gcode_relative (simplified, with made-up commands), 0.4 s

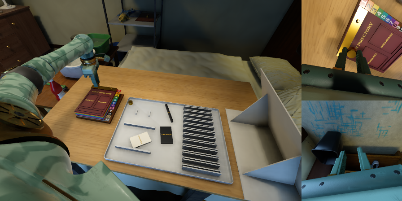R 23 -442 456, 10 -41 -91, 79 59 -18, 30. L 408 651 888, -1 0 -100, -75 -66 1, 24. Base. Head 39 46. Camera 134 51 1361, 54 44 -72, 63 -78 0

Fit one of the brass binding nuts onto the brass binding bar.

T2 G91 G1 X1.9 Y22.8 Z-11.7 A-0.3 B-0.2 C8.5 S0.5
